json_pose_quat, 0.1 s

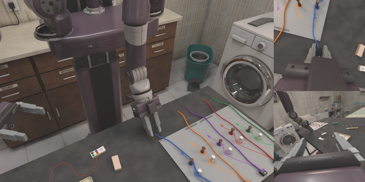R 254 -349 994, 62 78 -7, 79 -62 -2, 94. L 400 18 891, 54 4 -84, 8 -100 1, 26. Base. Camera 762 -257 1475, -66 37 -66, 49 87 0
{"right": {"position": [0.254, -0.349, 0.994], "rotation": [0.306, -0.661, -0.312, -0.610], "gripper": 0.094}, "left": {"position": [0.400, 0.018, 0.891], "rotation": [0.007, -0.958, -0.041, -0.284], "gripper": 0.026}, "base": [0.000, 0.000, 0.000]}

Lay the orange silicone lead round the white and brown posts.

{"right": {"position": [0.254, -0.348, 0.994], "rotation": [0.305, -0.662, -0.312, -0.610]}, "left": {"position": [0.393, 0.043, 0.913], "rotation": [0.003, -0.959, -0.027, -0.283], "gripper": 0.027}}
